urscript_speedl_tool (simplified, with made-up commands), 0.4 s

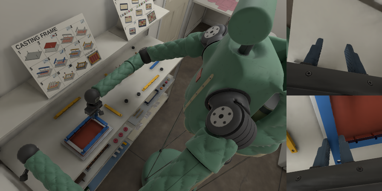R -193 1109 690, 0 100 0, -56 0 -83, 19. L -409 1092 332, 0 100 0, -90 0 43, 46. Base. Camera 2027, 9 78 62, 99 -12 0

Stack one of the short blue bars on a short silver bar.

right: speedl(in_tool([-0.001, -0.016, 0.009, 0.02, 0.01, 0.00]), a=5)
right: rq_move(255)
left: speedl(in_tool([0.000, 0.000, 0.000, 0.00, 0.00, 0.00]), a=5)
left: rq_move(149)
set_base([0.000, 0.000, 0.000])
